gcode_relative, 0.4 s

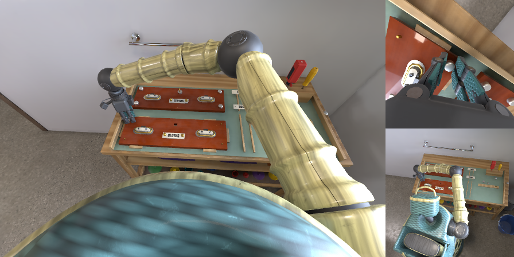R 553 436 48, 0 -1 -100, 90 43 -1, 22. Base. Camera 119 15 700, 55 13 -82, 22 -97 0

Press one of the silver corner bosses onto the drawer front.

G91 G1 X1.4 Y0.7 Z3.9 A0.0 B-0.3 C0.0 S0.0
